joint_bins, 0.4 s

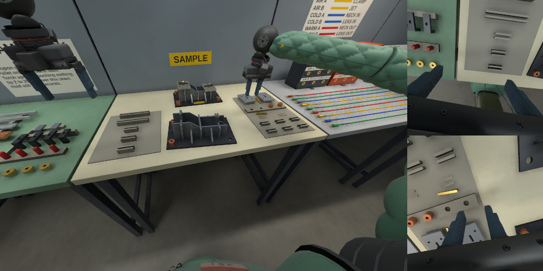R joints 106 60 -93 110 -79 97 -128, 715 -336 108, 0 0 -100, 3 100 0, 35. L joints 143 62 -121 124 -62 92 53, 572 311 214, 0 0 -100, -4 -100 0, 110. Torso joints 478. Camera 143 -13 390, 73 -12 -67, -16 -99 0

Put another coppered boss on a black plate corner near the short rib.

126 148 128 113 121 132 93 88 128 128 128 128 128 128 128 255 127
